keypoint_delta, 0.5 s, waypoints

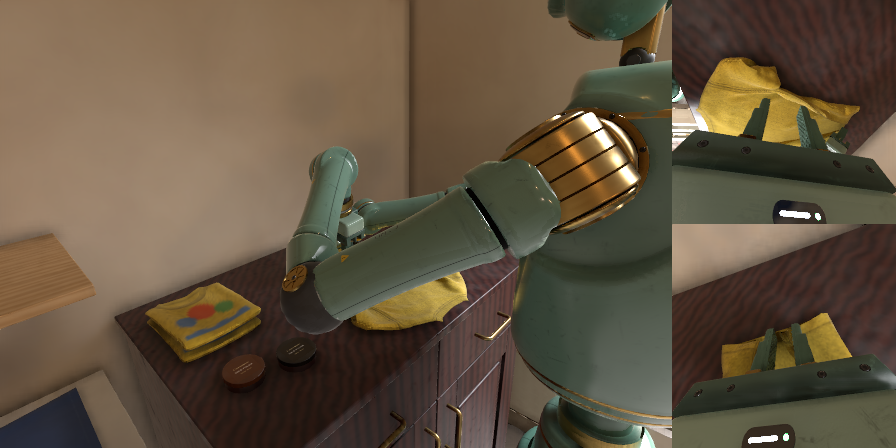R -56 462 1022, -56 66 50, 72 8 69, 22. L -15 357 742, 0 98 19, -64 -15 75, 39. Base. Camera 487, -2 35 94, 100 6 0

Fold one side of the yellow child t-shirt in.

R501493499487496486509501508 L500500500 B500500500
